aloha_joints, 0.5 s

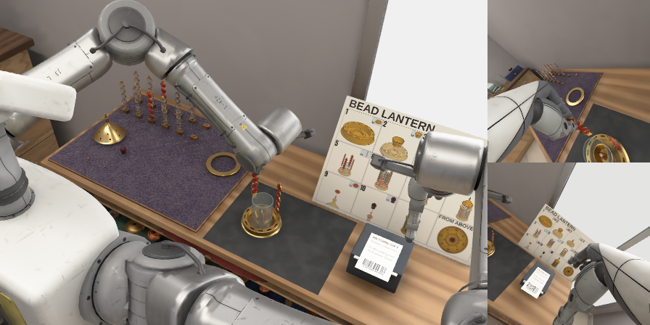R joints 62 121 -60 109 -71 52 -172, 475 -499 322, -1 0 -100, 100 0 -1, 104, tips 9 -10 133, 25 112 135, 6 113 135, -11 113 131. L joints 118 7 -107 90 100 -87 154, 586 -114 159, 1 2 -100, -54 -84 -2, 0, tips 17 -41 134, 18 -57 135, 7 -49 68, -11 -47 60. Torso joints 679. Base. Camera -176 -509 939, 65 37 -67, 50 -86 2
[2.066, 0.130, -1.869, 1.572, 1.750, -1.521, 2.696, 0.00, 0.017, -0.041, 0.134, 0.018, -0.057, 0.135, 0.007, -0.049, 0.068, -0.011, -0.047, 0.060, 1.082, 2.113, -1.051, 1.899, -1.244, 0.902, -2.996, 1.00, 0.009, -0.010, 0.133, 0.025, 0.112, 0.135, 0.006, 0.113, 0.135, -0.011, 0.113, 0.131, 0.679, 0.000, 0.000, 0.000]

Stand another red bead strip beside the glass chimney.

[2.026, 0.104, -1.893, 1.566, 1.717, -1.497, 2.723, 0.00, 0.019, -0.067, 0.123, 0.023, -0.033, 0.123, 0.007, -0.048, 0.068, -0.011, -0.047, 0.060, 1.081, 2.115, -1.054, 1.899, -1.241, 0.899, -2.998, 1.00, 0.009, -0.010, 0.133, 0.025, 0.112, 0.135, 0.007, 0.113, 0.135, -0.011, 0.113, 0.131, 0.679, 0.000, 0.000, 0.000]
